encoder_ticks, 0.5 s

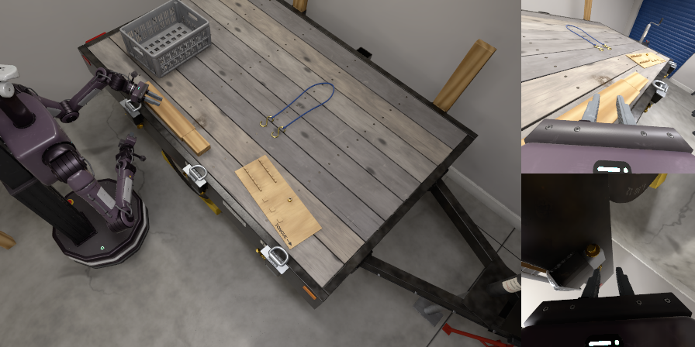R joints 3 40 -55 115 -7 -17 150, 389 50 658, 50 75 -43, -67 1 -75, 28. L joints 24 12 -11 103 -64 -29 54, 578 -10 856, 52 -77 -38, -76 -61 20, 30. Torso joints 553. Base. Camera 121 -1176 2246, 35 33 -88, 73 -68 4
2086,2507,1422,3361,1971,1850,3760,28,2324,2188,1920,3222,1318,1722,2667,30,553,0,0,2048

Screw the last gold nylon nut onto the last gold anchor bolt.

2085,2508,1422,3363,1972,1850,3759,28,2698,2098,1749,2748,1318,1619,2584,30,552,0,0,2048
